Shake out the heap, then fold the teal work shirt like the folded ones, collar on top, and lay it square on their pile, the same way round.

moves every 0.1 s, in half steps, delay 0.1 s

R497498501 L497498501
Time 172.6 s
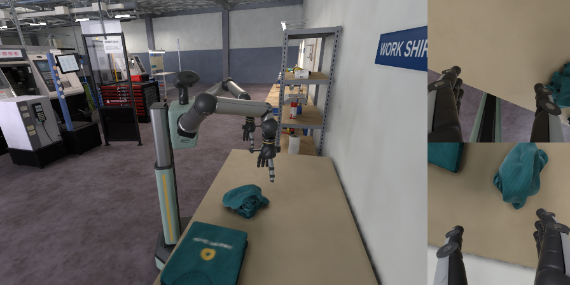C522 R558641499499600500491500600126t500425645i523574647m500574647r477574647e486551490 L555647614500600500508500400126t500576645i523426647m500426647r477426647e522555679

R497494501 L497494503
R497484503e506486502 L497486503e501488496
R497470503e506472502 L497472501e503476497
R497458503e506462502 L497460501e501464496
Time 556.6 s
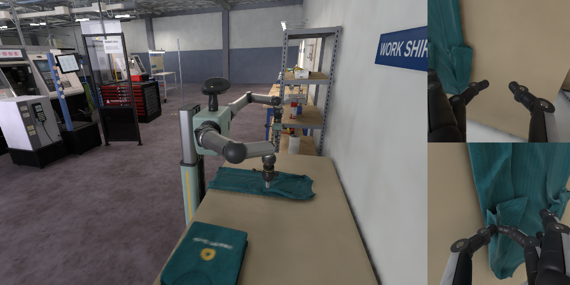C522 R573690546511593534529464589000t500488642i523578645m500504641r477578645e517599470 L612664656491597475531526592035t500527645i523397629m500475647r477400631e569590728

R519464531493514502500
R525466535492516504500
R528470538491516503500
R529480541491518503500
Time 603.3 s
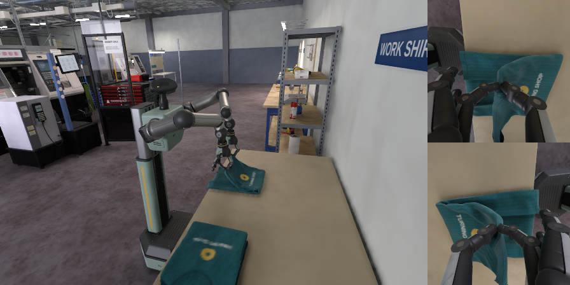C522 R509672571508600497405509531000t500488643i523578645m500504642r477578645e456576521 L526672621508600498594492468000t500513643i523422645m500495642r477422645e511575691

R523498493 L523498493 B487500500
R525498493 L526500491 B486500500
R528498492 L528500492 B484500500
R528498492 L526498491 B484500500
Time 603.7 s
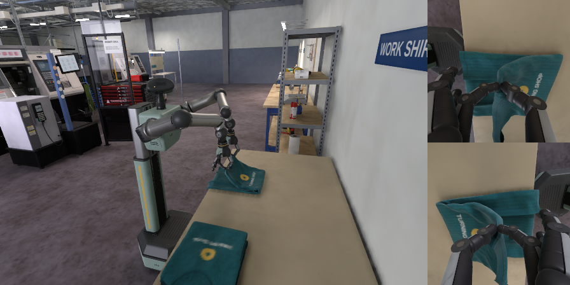C522 R510672571508600497405509531000t500488643i523578645m500504642r477578645e453576525 L527672621508600498594492468000t500513643i523422645m500495642r477422645e506576691

R526498491 L526496491 B485500500
R526498491 L528498492 B485500501
R526498491 L526500491 B485500501
R525498493 L523498493 B486500500
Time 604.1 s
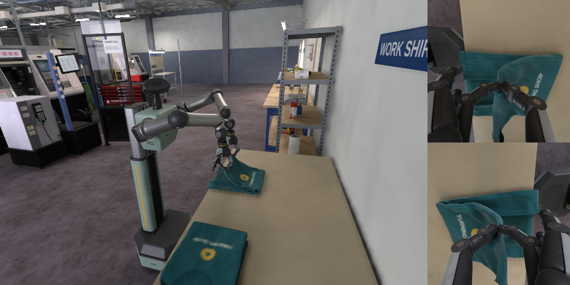C522 R510672571508600497405509531000t500488643i523578645m500504642r477578645e447577530 L526672621508600498594492468000t500513643i523422645m500495642r477422645e498577689

R521498494 L520496496 B488500500
R518498495 L518498495 B489500500
R516498495 L516500495 B491500500
R512498495 L512500495 B493500500
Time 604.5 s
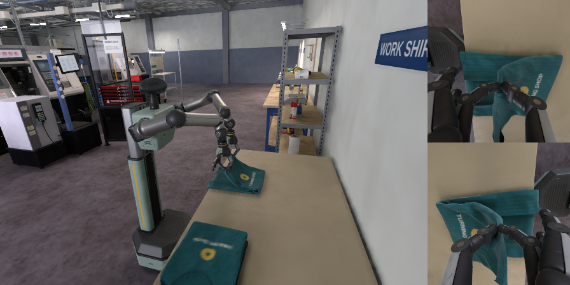C522 R510672571508600497405509531000t500488643i523578645m500504642r477578645e445578533 L526672621508600498594492468000t500513643i523422645m500495642r477422645e494578689

R507498498 L507498498 B495500500
hold
hold
L500498500
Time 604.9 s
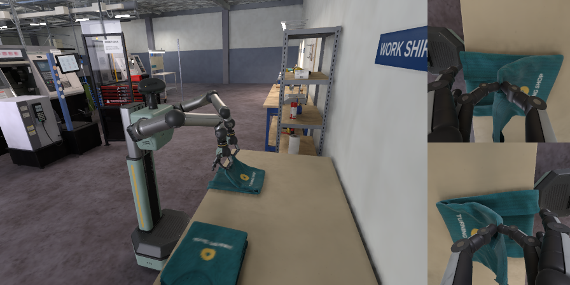C522 R509672571508600497405509531000t500488643i523578645m500504642r477578645e444578534 L526672621508600498594492468000t500513643i523422645m500495642r477422645e492578688

hold
hold
R497498501
hold
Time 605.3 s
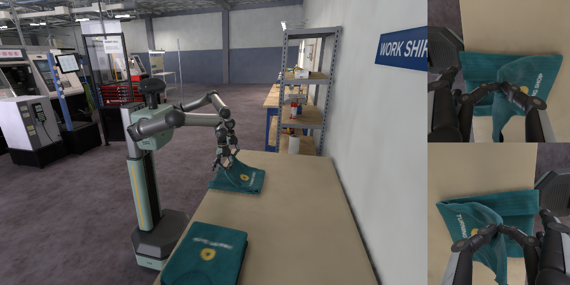C522 R510672571508600497405509531000t500488643i523578645m500504642r477578645e444578534 L526672621508600498594492468000t500513643i523422645m500495642r477422645e492578688

hold
hold
hold
B496500500
B484500500
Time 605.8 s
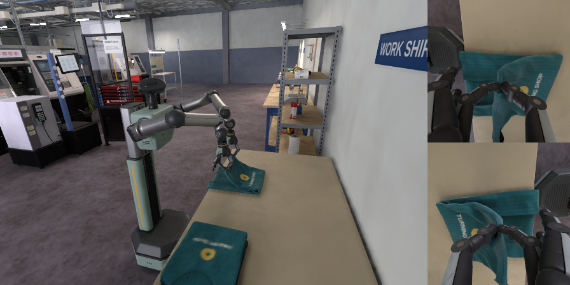C522 R510673571508600497405509531000t500488643i523578645m500504642r477578645e444578534 L526672621508600498594492468000t500513643i523422645m500495642r477422645e492578688

B472500500
B470500501
B480500501
hold
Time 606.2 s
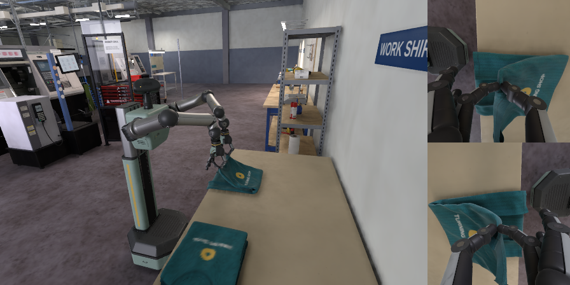C522 R497671575509600497405510531000t500488643i523578645m500504642r477578645e433578538 L513671625509600498594491468000t500513643i523422645m500495642r477422645e481578692

hold
hold
hold
hold
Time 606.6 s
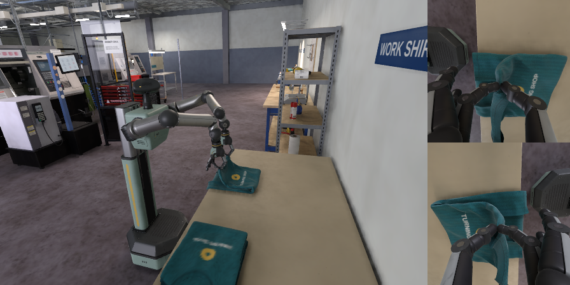C522 R500674574508600498405508531000t500488643i523578645m500504642r477578645e434579538 L517673624507600498595492469000t500513643i523422645m500495642r477422645e482579691

hold
hold
hold
hold
